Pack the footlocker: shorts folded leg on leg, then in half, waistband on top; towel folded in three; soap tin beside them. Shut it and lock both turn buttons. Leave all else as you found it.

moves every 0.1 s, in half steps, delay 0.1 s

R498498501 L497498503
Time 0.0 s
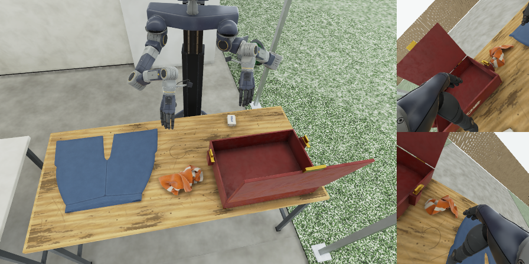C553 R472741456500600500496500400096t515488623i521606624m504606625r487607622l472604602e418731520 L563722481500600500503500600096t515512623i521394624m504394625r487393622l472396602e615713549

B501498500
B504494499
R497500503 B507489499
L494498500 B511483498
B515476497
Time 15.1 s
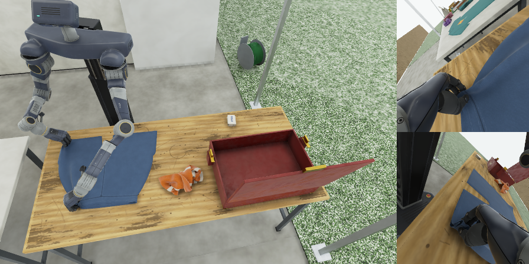C553 R303806461500600500599500510000t517548621i521561626m504556624r488552622l472555609e261768528 L350808366500600500595500532000t522452620i523438626m504445624r488447622l472445609e411742438

R511466504 L507482505
R514462504 L508480504
R518458506 L510478502m501509496
R521456506 L508478504500502500500r499501500
R522454505 L511478504
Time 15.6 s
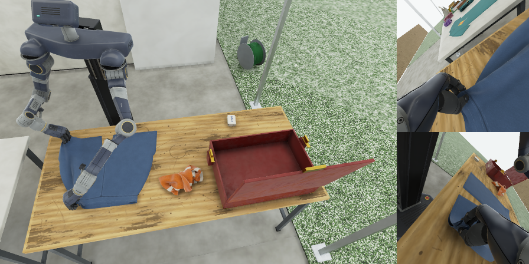C553 R307797462500600500600500510000t517548621i521561626m504556624r488552622l472555609e260768525 L351803366500600500595500532000t521452621i523437626m504445624r488447622l472446609e414741438

R522456505e484492472 L511478504r500501500l500501500
R525458505e473486468 L513480502
R526460507 L513480502t500469480
R526464507 L514482504500502500500
R529468507 L514482504
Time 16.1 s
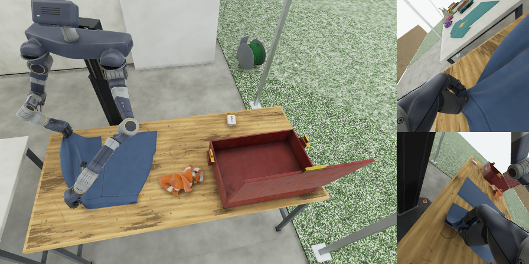C553 R313785462500600500599500510000t517548621i521561626m504556624r488552622l472555609e257766517 L354798366501600500595500531000t521452621i523438626m505445624r488448622l472446609e418739438

R532470507 L517482504500502500500i497529487
R535470507 L518482506500502500500e514490498
R541470508500498500500 L518482506500502500500
R543470508 L521482506500502500500
R543472508 L522480505500504500500
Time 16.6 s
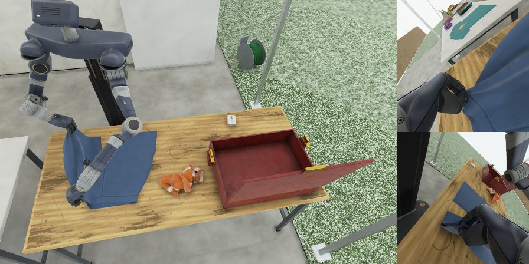C553 R322776464500600500599500511000t517548621i521561626m504556624r488552622l472555609e257766508 L359793367500600500596500529000t521452621i521437626m505446624r488448622l472447609e422738439

R546472508 L525482505
R550472510 L524482506500502500500
R550474510 L525484505500502500500
R550474510500498500500 L525484505500504500500
R553476510 L526484507
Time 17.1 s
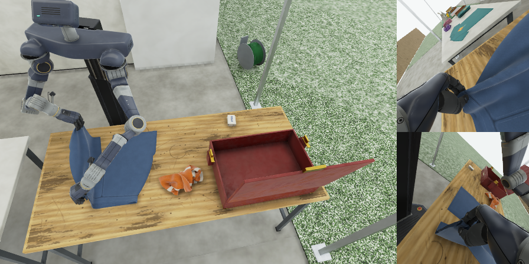C553 R335769465500600500599500511000t517548621i521561626m504556624r488552622l472555609e259763493 L365789368500600500596500526000t521452621i521437626m505446624r488448622l472447609e426737440

R553478510 L526484507500502500500
R553482510 L528486505500502500500
R554484512499498498500 L528488505500502500500
R553486510 L526490507500502500500
R553488510 L526492507500502500500
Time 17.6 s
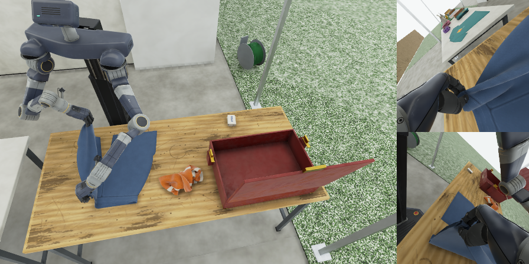C553 R350763467499600500599500513000t517548621i521561626m504556624r488552622l472555609e266758477 L373785369500600500597500524000t521452621i521437626m505446624r488448622l472447609e430736442

R550492510 L524494506500504500500e513492502
R549496511 L524496506
R547500510499498498500 L525498505500502500500
R547504510 L524500506500504500500
R549508508 L524504506
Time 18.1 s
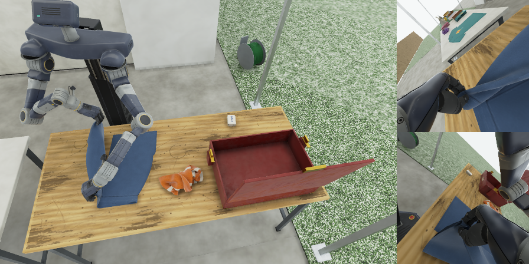C553 R363762469500600500599500513000t517548621i521561626m504556624r488552622l472555609e277755467 L379784370500600500598500522000t521452621i521437626m505446624r488448622l472447609e434736444

R550512510 L524506506500502500500
R549516511500498500500 L524508506500504500500
R547520510 L524510506
R547522510 L524512506500502497500
R549526511 L525512505500504497500
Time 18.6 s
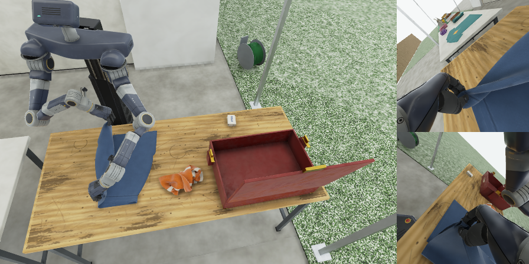C553 R378766471499600500599501515000t517548621i521561626m504556624r488552622l472555609e287753463 L387787371499600500598501518000t521452621i521437626m505446624r488448622l472447609e436737446

R550530510500498497500 L524514506500504500500
R550532510 L524518506
R550534510 L524520506500502500500
R550538510 L526520507499504498500
R552540512500498500500 L526520507499504498500
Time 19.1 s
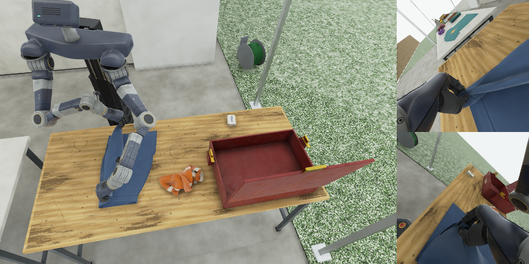C553 R393775473500600500599500516000t517548621i521561626m504556624r488552622l472555609e297754463 L394792372500600500599500516000t521452621i521437626m505446624r488448622l472447609e437738447

R542536509 L521518506
R521518506 L508508504500502500500
hold
hold
R497498503499500498500
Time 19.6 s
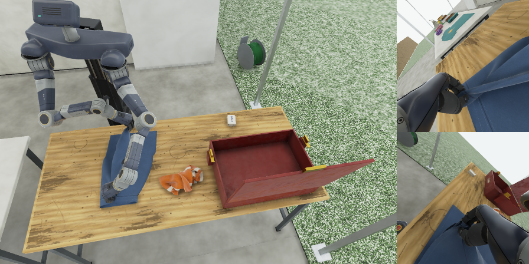C553 R402782474499600500599501517000t517548621i521561626m504556624r488552622l472555609e303754464 L399796372500600500599500513000t521452621i521437626m505446624r488448622l472447609e437739448

hold
hold
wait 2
R497498503
hold
R497500503
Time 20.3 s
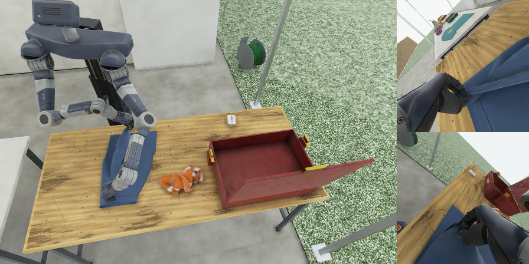C553 R401782474500600500599500517000t517548621i521561626m504556624r488552622l472555609e303754464 L398795372500600500599500513000t521452621i521437626m505446624r488448622l472447609e437739448

hold
hold
R512512505 L503504503
R526528507 L508510504500502500500
R531534508 L511512504500504500500
R529532507 L511512504500504500500
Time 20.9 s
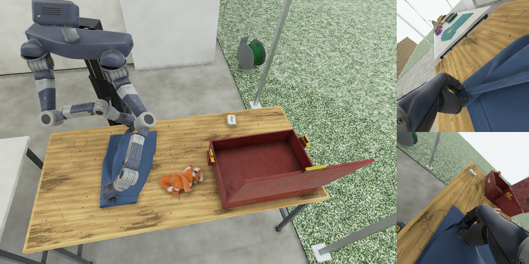C553 R405786475500600500599500517000t517548621i521561626m504556624r488552622l472555609e305754465 L400797373500600500599500512000t521452621i521437626m505446624r488448622l472447609e437739448

R526530507 L511512504500504500500e498492494
R524530506 L508512504
R521530506 L508510504499502498500
R518528506 L508512504499504498500
R517526504 L508512504
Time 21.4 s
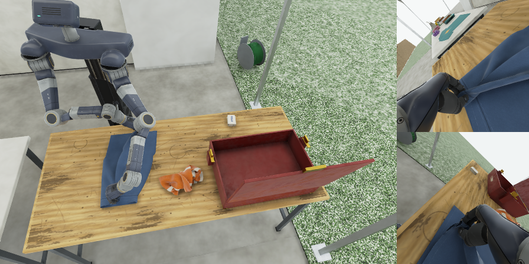C553 R412795476500600500599500517000t517548621i521561626m504556624r488552622l472555609e310755467 L403801373500600500600500509000t521452621i521437626m505446624r488448622l472447609e436738447

R517526504 L505510503500502500500
R514526504 L505512503500502500500
R512526505 L505512503500502500500
R511526504 L507512505500502500500
R511524504 L507510505
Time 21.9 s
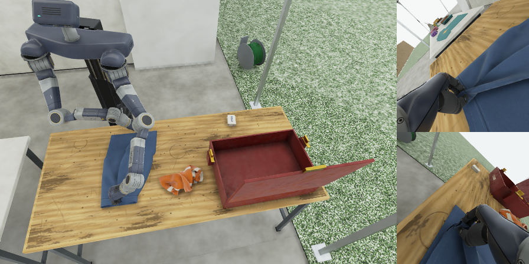C553 R417803476500600500599500517000t517548621i521561626m504556624r488552622l472555609e314755468 L405805373500600500600500507000t521452621i521437626m505446624r488448622l472447609e435739446

R508524504 L504510505500502500500
R505522503 L503510503499504498500
R503512503 L500506503
hold
hold
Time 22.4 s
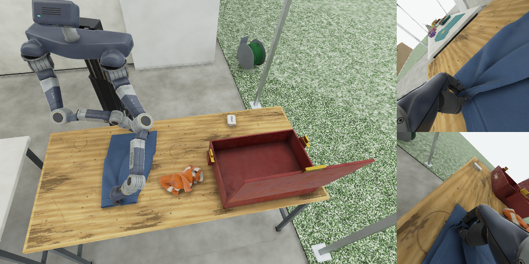C553 R419808477500600500599500517000t517548621i521561626m504556624r488552622l472555609e316756470 L406808373500600499600500504000t521452621i521437626m505446624r488448622l472447609e433739445

hold
R496500511e499496496
R496500517 L500500506t501470481
R500498513t502522488i499478491m500493497r500501500l500501500 L501498507t499479488i499524491m500506497r500499500l500498500
R504498507t499502499i500490497m500499500r500506500l500505500 L505498506t496498499i500512496m499499500r500494500l500494500
R507498505t498487503i499498499m500504501r500508500l500507500 L505500503t494513503i499504499m499495501r500492500l500494500
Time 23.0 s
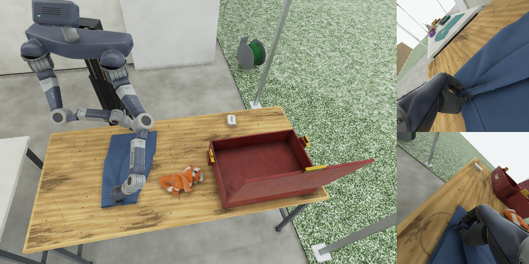C553 R419808479500600500599500517000t518548621i522561626m504556624r488553622l472555609e316756470 L407807374500600499600500504000t521452621i522437627m504445624r488448622l472445609e434739446

R505500503t497484504i498499499m500505501r500507500l500507500 L505498503500498500500t493515504i498503499m500495501r500493500l500493500
R505500503t497482503i499502499m500507501r500506500l501506500 L505496503t494517503i499499499m500493500r500494500l500493500
R507498502t499490501i500504500 L505498503t496512501i500498499m500496500
R507498502t500495500i500505500m500505500r500505500l500505500 L505498503t499507500i500494499m500495500r500495500l500495500
R505498503r500504500l500504500 L505498503t501501499i500496500
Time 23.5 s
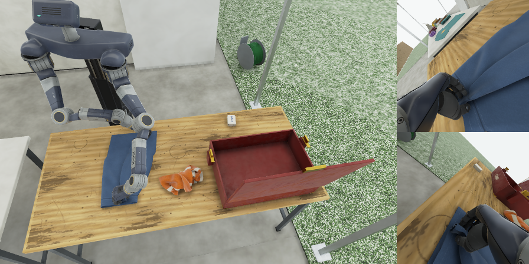C553 R421808479500600500599500517019t514529624i521562625m504563626r488563622l473565609e318755470 L409808374500600500600500505020t513472625i521438625m504437625r488438622l472435609e434739446

R505498503t500497500i500505500m500504500r500505500l500505500 L505498503t502502499i500495500m500495500r500494500l500495500
R505498503500502500500m500503500r500504500l500504500 L505498503t501502500i500496501m500496500r500495500l500495500
R505500503t500495500i500505500m500505500r500505500l500505500 L507496505500498500500t500504500i500495500m500495500r500495500l500494500
R504500502 L507496505t500504500i500496500m500496500r500496500
R504498502t500495500i500505500m500505500r500505500l500505500 L505498503t500505500i500495500m500495500r500495500l501496500
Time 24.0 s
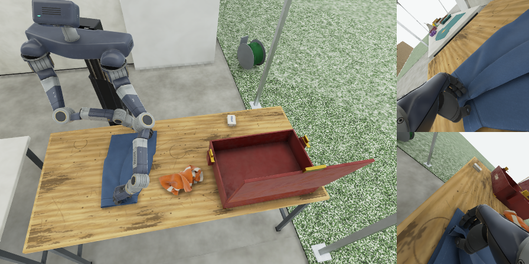C553 R423808479500600500599500516030t515524624i521569625m504570625r488570622l472572609e320754470 L411808374500600500600500506031t515476624i521430625m504430625r488430622l472427609e435739446

R505498503 L505498503l501497500
R505498503t500495500i500505500m500505500r500505500l500505500 L504498505t500505500i500495500m500495500r500495500l500495500
R505498503m500503500 L505498503
R505498503t501494500i500505500m500505500r500505500l500505500 L505498503t500505500i500495500m500495500r500495500l500495500
R507500502t501497500m500503500r500503500l500503500 L505498503i500497500m500497500
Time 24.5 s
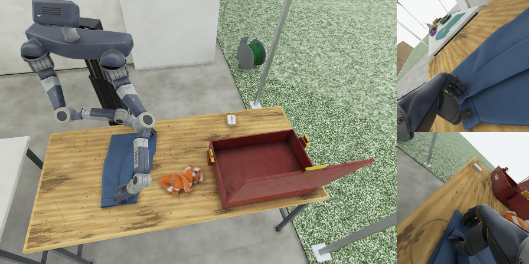C553 R425808480500600500599500516043t515518624i521576625m504576625r487577622l472579609e322754470 L413808375500600500600500506044t515482624i521423625m504423625r488423622l472421609e435739447

R507500502t500494500i500506500m500505500r500505500l500505500 L507498505500498500500t500505500i500495500m500495500r500495500l500495500
R505498503t500497500i500503500r500503500l500503500 L507498505i500497500m500497500r500497500
R505498503t500494500i500505500m500506500r500506500l500505500 L504498505t501506500i500495500m500495500r500495500l500495500
R505498503t500497500i500503500m500503500r500503500l500503500 L504498505t501504500i500497500m500497500r500497500l500497500
R505500503t500494500i500506500m500506500r500506500l501505500 L505496503t500506500i500495500m500495500r500495500l500495500
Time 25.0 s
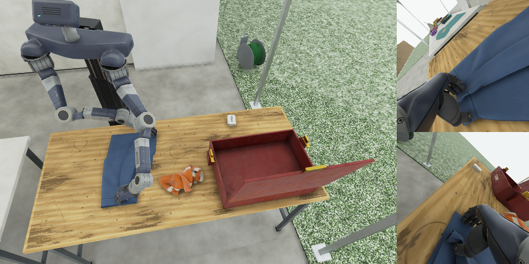C553 R427808480500600500599500516057t515511624i521583625m504583625r487584622l472586609e324753471 L414808375500600500600500507058t515489624i521417625m504417625r488416622l472414609e436739447

R505500503t500497500i500503500m500503500r500503500l500503500 L507496505t500503500i500497500m500497500r500497500l500498500
R505498503t500494500i500506500m500506500r500506500l500505499 L507498505t500505500i500495500m500495500r500494500l500496499
R505498503500502500500t500497500i500503500m500503500r500503500l500502499 L505498503i500497500m500497500r500497500
R505498503t500494500i500506500m500506500r500506500l500504498 L505498503500498500500t500506500i500494500m500495500r500494500l500495498
R505498503t500496500i500503500m500503500r500503500 L505498503t500503500i500497500m500497500r500497500l500497499
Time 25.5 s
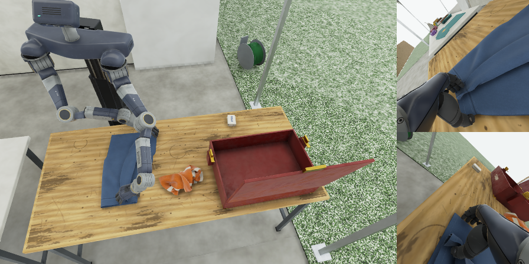C553 R429808480500600500599500515070t515504624i521590625m504590625r487590622l473590609e326752471 L416808375500600500600500507070t515496624i521411625m504410625r487410622l472408608e436738447

R505498503t500494500i500505500m500505500r500505500l499507497 L505498503t500506500i500494500m500494500r500494500l500495498
R505498503 L504496505i500496500
Ri500503500
hold
hold
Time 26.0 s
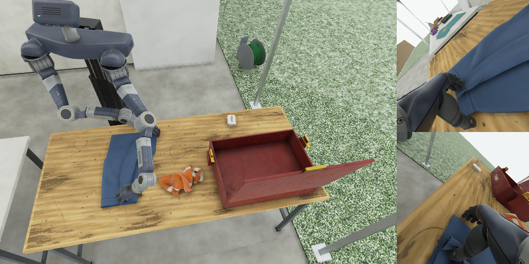C553 R430808480500600500599500515083t515497624i521595625m504595626r487596622l473593608e327751471 L418808375500600500600500508083t515502624i521404625m504404625r487404622l472403606e437738447

R501502502 L503500503
R506504500 L505502503
R510502502 L507500505
R510502502 L507500505
R510502502 L508500504
R511500501 L508498504
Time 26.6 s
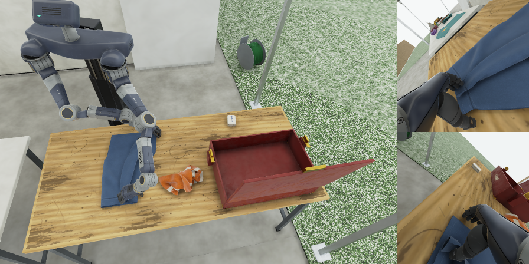C553 R432809480500600500599500515083t515497624i521596625m504595626r487596622l473593608e330750472 L420808376500600500600500508084t515503624i521404625m504403625r487403622l472403606e437738447

R513498502 L510498505
R513498502 L510498505499498498500m501501500
R511500504499502498500 L511498504499496498500i500501500
R512500505 L512498505
R514500504500502500500 L512498505500498500500
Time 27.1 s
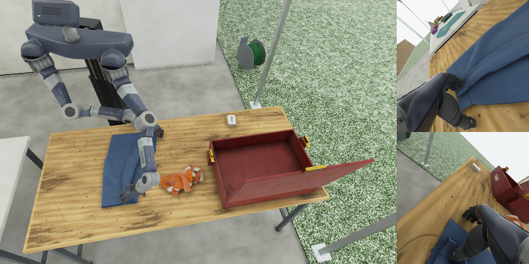C553 R436809480500600500599500514084t515497624i521596625m504595626r487596622l473593608e333749473 L423808376500600499600500509084t515503624i521404625m504403625r487403622l472403606e438738447

R514498504 L510498505502498499500m500501500
R514498504500502500500 L511498504502498499500
R515500506 L512498505500498500500m499501500
R517500504 L514498507
R518498506499502498500 L515498506500496500500
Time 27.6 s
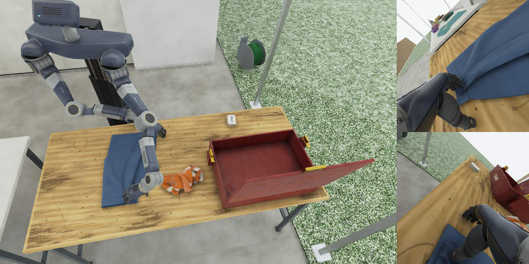C553 R440809481499600500599500513084t515497624i521596625m504595626r487596622l473593608e338747475 L426808376500600500599500511084t515503624i521404625m504404625r487403622l472403606e438737447

R518498506 L515498506
R515498506500502500500 L515498506
R508498504 Lm500502500
hold
hold
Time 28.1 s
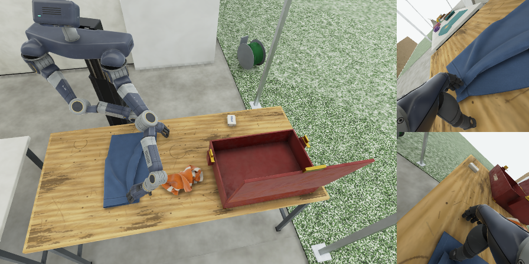C553 R445809481500600500599500511084t515497624i521596625m504595626r487596622l473593608e343744478 L430808377500600500599500513084t515503624i521404625m504404625r487403622l472403606e439736447

hold
R498486501i500499500r500498500l500502499 L504484505t500498500i500502500r500504500l500503501
R498472501t500507501i500496501m500498500r500494500l500499501 L510470505t500499500i500501500m500501500
R498468501t500503500i500498500r500498500l500502499 L510468505t500491501i500505501m500503500r500506500l500505502
R496474501t500510501i500495501m501497500r500496500l499499500 L502472506t500496500i500504500m500504500r500503500l500502501e516488510
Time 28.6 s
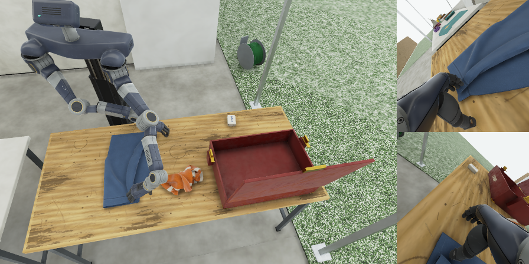C553 R445806481500600500599500511081t515499625i521595626m504595626r487593622l473592608e342744477 L432805377500600500599500513081t515501624i521405625m504405625r487406622l472405607e440736448

R492478499500502500500t500500499i500499500m500497500r500499500l499500500 L496478508500498500500t500492500i500505500m500502500r500504500l500503501
R486482493500504500500t500504500i500498500m500498500r500497500l500497501 L491482508500496500500t501480499i500511500m500506500r500504500l501503501
R477484485500506500500t501517499i500491500m500494499r500497500 L485486513t500499500i500501500m500501500l500503501
R468486480500506500500t500503500i500498500m500495500r500496500l500495501e470504473 L479486518500498500500t500489499i500508500m500507500r500504500l500504501
R460488474500506500500t500501499i500498499m500495500r500496500l500496501 L473486520500498500500t499505500i500501500
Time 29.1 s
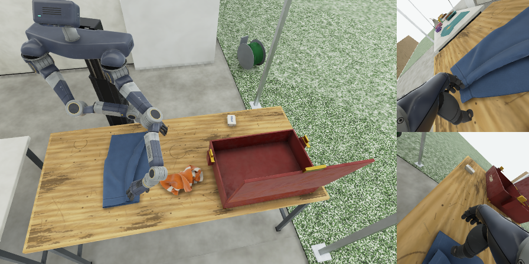C553 R442801479500600500600500509066t515509625i521589626m504590625r487589622l472591608e339744474 L431800379500600500599500515057t516485625i521415626m504411625r488413622l472410609e445736453

R456488469500504500500t499499499i500498499m500495500r500496500l500494500 L468488521500496500500t499500500i500502500m500504500r500504500l500504500
R456490466500504500500t500502500m500495500r500496500l500496500 L468490524t500503500i500502500m500505500r500504500l500504500
R456492469500506500500t500504500i500495500m500495500r500495500l500495500 L468492524500498500500t501493500i500504500m500501500r500506500l500505500
R457494471500506500500t500504500i500495500m500495500r500495500 L470494523500498500500t500498500i500503500m500503500r500503500l500502500
R461496473500506500500t500504500i500495500m500495500r500495500l500495500 L471496522500496500500t500496500i500503500r500505500l500505500
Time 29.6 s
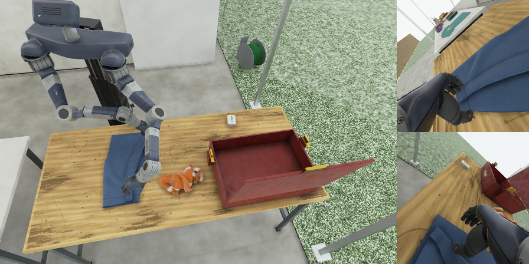C553 R431798471500600500600500503055t515513624i521584625m504582625r487583622l472583609e327747467 L423798384500600500599500517053t515486624i521419626m504418625r488419622l472417609e449741461

R465498474500506503500t500504500i500495500m500495500r500495500 L473496520t501483497i500510499m500507499r500504500
R468500477500506503500t500504500i500495500m500495500r500495500l500495500 L474498519t500496500i500505500m500505500r500505500l500504500
R470500480500506500500t500504500i500495500m500496500r500495500 L476500518t500499500i500504500m500505500r500504500l500504500
R470500480500506500500t500504500i500495500m500495500r500494500l500495500 L476500518500498500500t499502501i500503500m500504501r500505500l500504500
R470502480500506500500t500504500i500496500m500496500 L474500519m500505500l500504500
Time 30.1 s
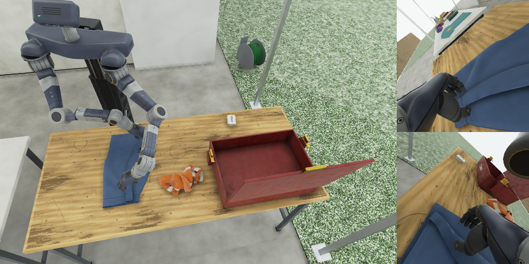C553 R422798464500600500600500498041t515519624i521575625m504574625r487575622l472576609e318751465 L416798389500600500598500519037t515477624i521427626m504424625r488426622l472423609e449745466

R470502480500506500500t500504500i500496500m500495500r500495500l500495500 L474500519t500497500i500505500m500505500r500505500l500504500e502508514
R472502482500506500500t500504500i500496500 L476502521500498500500t500497500m500505500l500504500e502506514
R472504482500506500500t500504500i500496500m500495500r500495500l500495500 L477504519t500495499m500501499r500505500l500505500
R473506481500504500500t500504500i500496500 L476504518t501481495i500509497m500505498
R473506481498506501500t500504500i500496500m500495500r500495500l500495500 L474506519500498500500t500497500i500505500m500505500r500505500l500505500
